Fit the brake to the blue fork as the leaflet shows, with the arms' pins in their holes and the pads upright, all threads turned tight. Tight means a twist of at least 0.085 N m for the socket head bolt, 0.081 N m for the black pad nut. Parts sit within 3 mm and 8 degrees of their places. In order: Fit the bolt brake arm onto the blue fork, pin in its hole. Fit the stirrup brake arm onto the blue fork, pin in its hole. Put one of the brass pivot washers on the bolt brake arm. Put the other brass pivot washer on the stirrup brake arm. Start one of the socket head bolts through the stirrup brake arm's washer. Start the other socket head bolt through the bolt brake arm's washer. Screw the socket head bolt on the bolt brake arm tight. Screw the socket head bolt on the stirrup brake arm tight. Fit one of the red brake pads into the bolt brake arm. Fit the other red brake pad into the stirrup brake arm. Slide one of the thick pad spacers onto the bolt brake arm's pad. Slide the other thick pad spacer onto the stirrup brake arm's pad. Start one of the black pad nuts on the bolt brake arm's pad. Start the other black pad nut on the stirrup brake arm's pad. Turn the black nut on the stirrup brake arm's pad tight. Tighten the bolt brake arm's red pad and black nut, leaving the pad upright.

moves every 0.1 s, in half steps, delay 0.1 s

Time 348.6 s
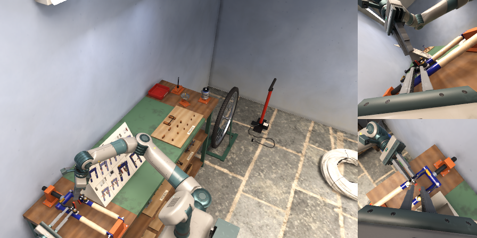C541 R386850488473596491477503597022e468807547 L379865478545500590577551462018e400887353

R524486516487610502500 L492456477483498501500
R524490516482610505500 L496438505468494503495
R525498522476608511500 L504444535448488505500
R526504525472606517500 L506460548438486506496
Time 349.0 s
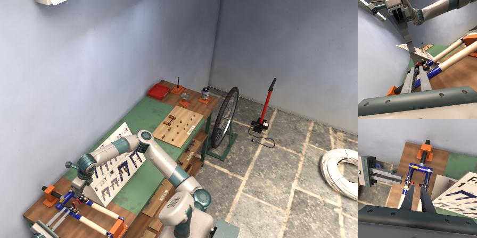C541 R390848491470595503541511591022e470801547 L378858476543510590578547458014e397880349

R526510525468602524500 L506476550431482508500
R525512522464600529500 L506482548428482510500
R522516523464598531500 L505484545426480509500
R524518526463596533500e531516535 L504486543426480509496
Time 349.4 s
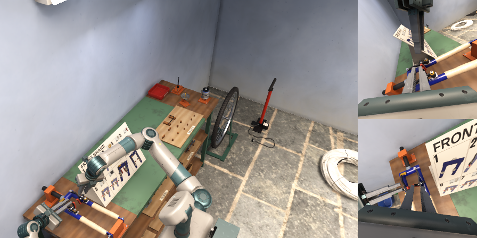C541 R394850495459591507582534547022e476802552 L379854484534547582580531449010e388856355

R520524529465594533500 L504486541426480511500
R515530532467588532500 L505486539428480512495
R503538532477564522500 L506486537428482512500
R491542529486536512500 L506490535430482510500
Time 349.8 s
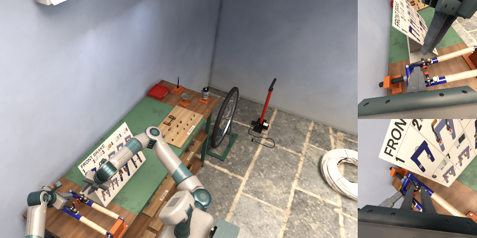C541 R397854500447584515583554491022e481805558 L379852491522579557585513449000e384831373

R490532520 L506504527441486507500
R495518511 L507518519458488506500
L504520507478494504500
R501498496
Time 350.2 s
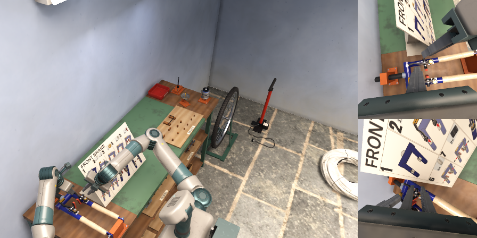C541 R395860504446582517580557480022e481810560 L380853496515594529589500454000e389815396

hold
hold
hold
hold
hold
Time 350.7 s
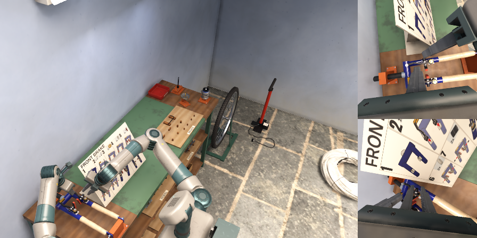C541 R395859503446582517580557481022e481810560 L380854496514595528589500454000e389814398

R499498496
L501498496
hold
hold
hold
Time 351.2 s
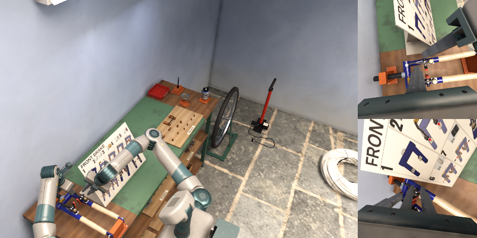C541 R395859503446582517580556481022e481810560 L379854496514595528589500454000e389814398

hold
Re494514498
R501496498e487540500
Re479570500
R501498498e474586496
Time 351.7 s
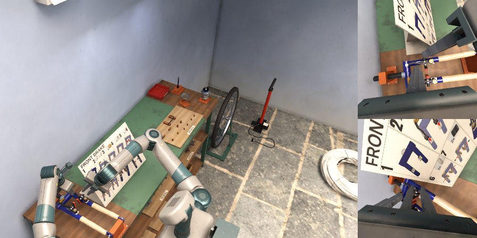C541 R395859503446582517580556481022e480812560 L379854496514595528589500454000e389814398

Re475592494
Re476588491
Re474588484 Le501502504
Re473586479 Le501504504
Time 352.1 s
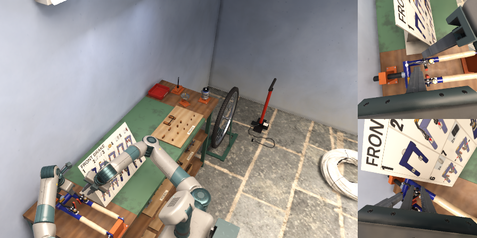C541 R395859503446583517580556481022e476826559 L379854496514595528589500454000e389814398

Re474586475
Re476576474
hold
hold
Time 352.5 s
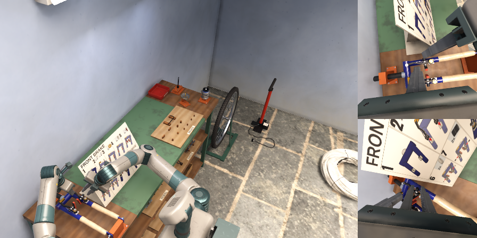C541 R395859503446583516580556481022e472840556 L379854496514595528589500454000e389814398

hold
R502498499500502500500
hold
hold
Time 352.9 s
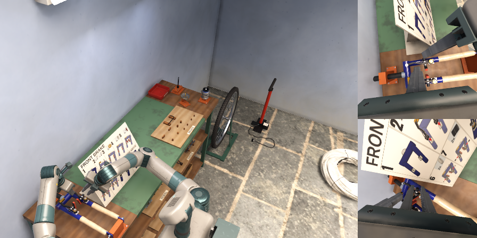C541 R395859503446582517580556481022e471843555 L380854496514595528589500454000e389814398

R495510503e508500509
R489522507e511496512
R486530511e514500515
R486528506498500499500
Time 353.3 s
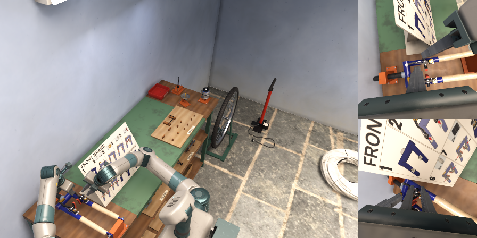C541 R394861503446583517580556480022e472842555 L379854496514595528589500454000e389814398

R489520503
R491514502
hold
hold
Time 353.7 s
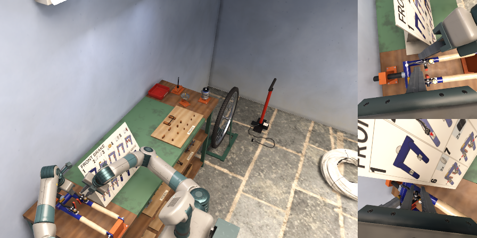C541 R391865505447583516580556480022e473843556 L379854496514595528589500454000e389815398

hold
R501498498500500500478
hold
hold
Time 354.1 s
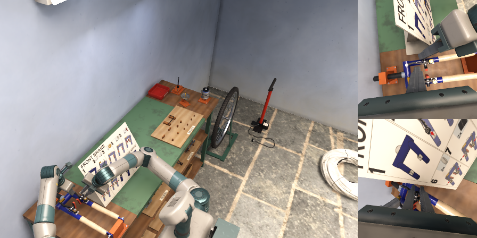C541 R391866505447583516580556480010e473843556 L379854496514595528589500454000e389815398

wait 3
R503500497494504505500
R503502497487506509500
R505504497480508511500
R505504497480508511500
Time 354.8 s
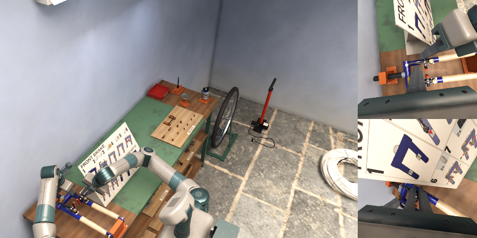C541 R391866504445582515579557477010e474845557 L379854496514595528589500454000e389815398

R505504497481508509500
R503504497483506507500
R503502497488504505500
hold
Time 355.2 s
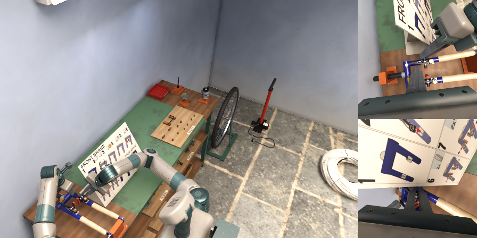C541 R392867504441581508574558466010e477850559 L379854496514595528589500454000e389815398

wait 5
R501500496
hold
hold
L503526497
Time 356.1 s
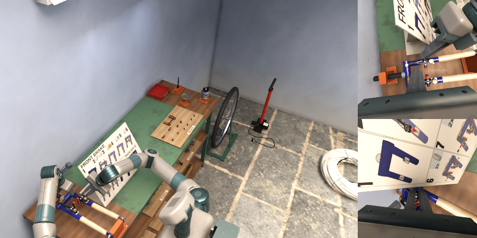C541 R392867504440580507573558464010e478851559 L380854496514595528589500454000e389815398

L507550496
R501500498500500500500 L530552484
L552530472
L570510463
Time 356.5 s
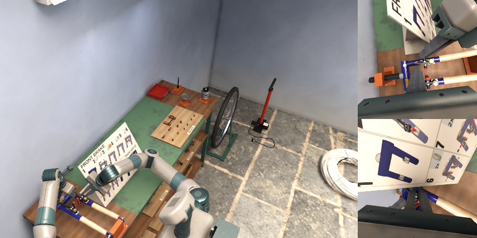C541 R392867504440580507573558464010e478851559 L381861496515595528589500454000e388818396

L572508463e491502460
R502500499 L552532474
L527550485
R502500499 L506550495
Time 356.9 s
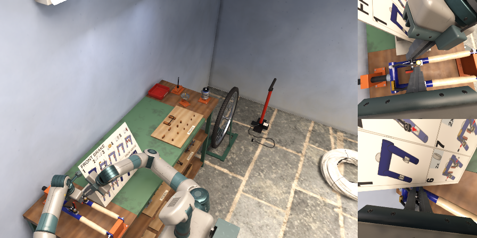C541 R391867504440580507573558464010e478851559 L392863490514595528589501454000e387819388

L498524499
L500472500
L505432497
L504406499
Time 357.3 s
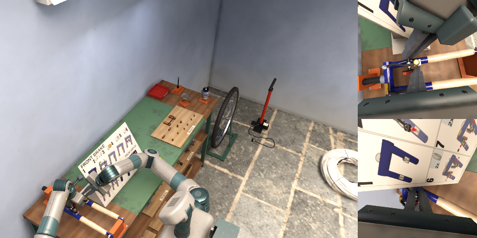C541 R391867504440580507573558464010e478851559 L392869490515595528589500454000e386822388

L498408501
L473434513
L451462525
L434492532
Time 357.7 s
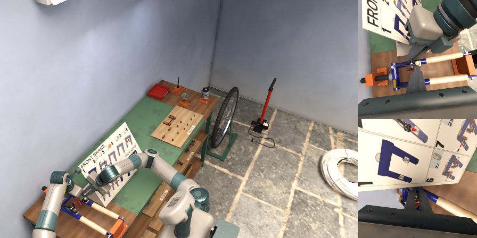C541 R392867504440580507573558464010e478851559 L391854490514595528589500454000e388814390

L433512534
L453540523
L483558509
L522552488
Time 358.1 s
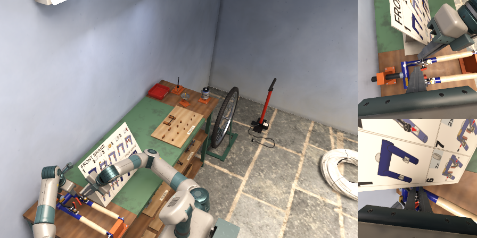C541 R392867504440580506573558464010e478851559 L380855496515595528589499454000e389815397

L552530472
L570510463
L572510461
L552532472
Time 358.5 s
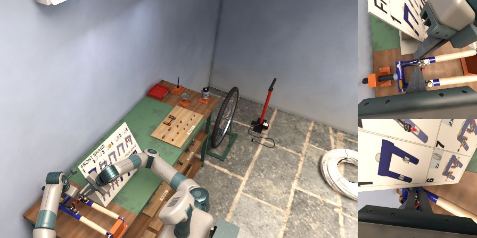C541 R391867504440580507573558464010e478851559 L386862493514595528589500454000e387819392

L527550485
L507548498
L498524501
L500474500
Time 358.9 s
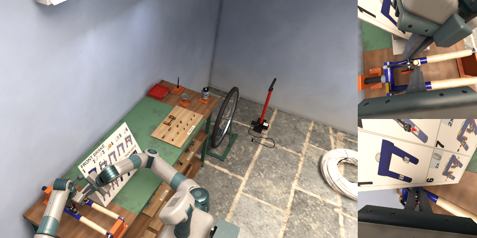C541 R392867504440580507573558464010e478851559 L393869489514595528589500454000e386823388

L505432497
L505406497
L498410501
L473434513
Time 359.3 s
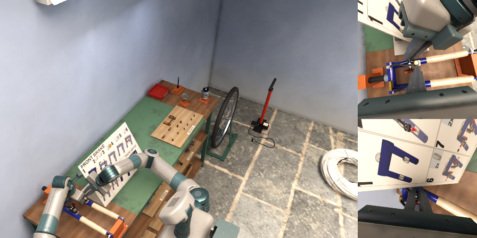C541 R392867504440580507573558464010e478851559 L393861489514595528589500454000e387819388

L450462527
L434492532
L433508534
L452512521
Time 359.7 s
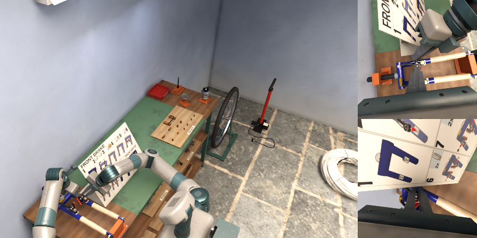C541 R392867504440580507573558464010e478851559 L386853493515595528589499454000e388814394

hold
hold
hold
L502526499
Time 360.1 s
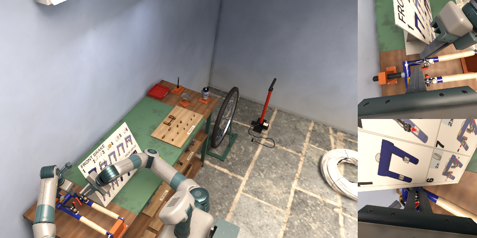C541 R392867504440580506573558464010e478851559 L380854496515595528589500454000e389815398

L507550498e494524492
L529552486
L552528474
L570510463
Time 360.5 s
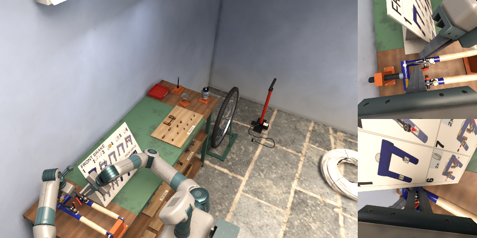C541 R392867504440580506573558464010e478851559 L381861496515595528589500454000e388818396

L572510461
L552532474
L527550487
L507548496
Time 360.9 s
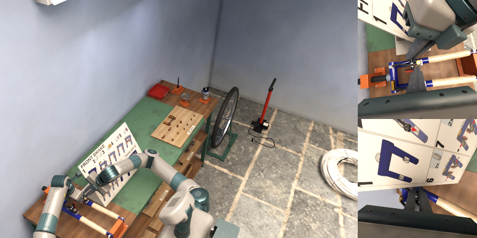C541 R392867504440580507573558464010e478851559 L392864490514595528589501454000e386819388

L500524500
L501472498
L505432497
L502406499
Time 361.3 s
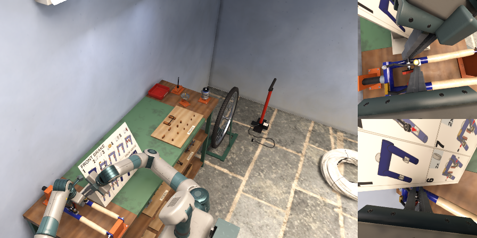C541 R392867504440580507573558464010e478851559 L392869489514595528589500454000e386823388

L497410503
L473434513
L451462525
L434492532
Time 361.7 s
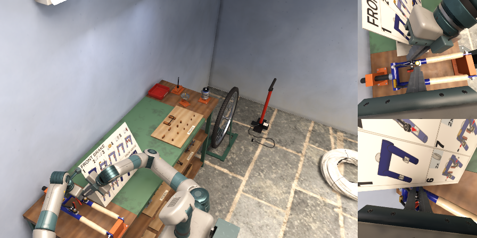C541 R392867504440580507573558464010e478851559 L391854490514595528589500454000e388814390

R501500498 L433514534
L453540523
L483558509
R501500496 L521550487
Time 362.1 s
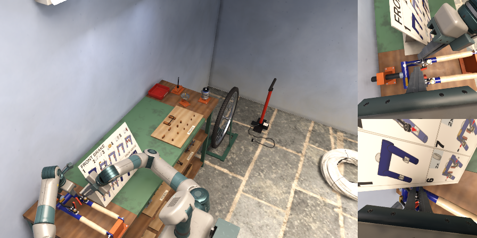C541 R392867504440580506573558464010e478851559 L381855496515595528589499454000e389815397

L552530472
L570510463
L572512461
L552532472
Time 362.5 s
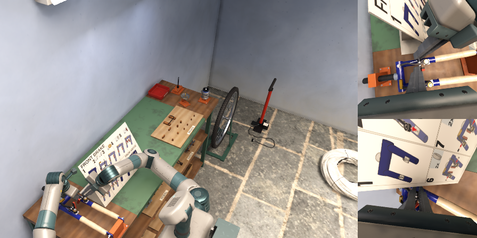C541 R391867504440580507573558464010e478851559 L386862493514595528589501454000e387819392

L527550485
L507548496
L498524499
L501474498
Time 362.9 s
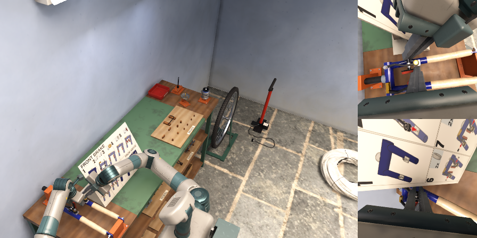C541 R391867504440580507573558464010e478851559 L393869489514595528589500454000e386823388

L505430497e507458512
L504406499e511442514
L496410501
L473436513
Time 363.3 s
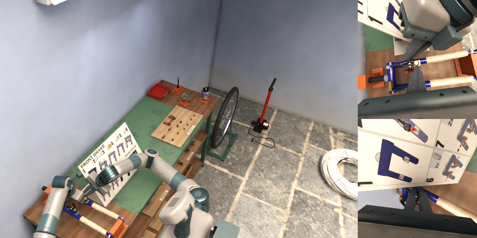C541 R391867504440580507573558464010e478851559 L393861489514595528589500454000e387818388

L449462524
L433490534
L433508534
L454512522
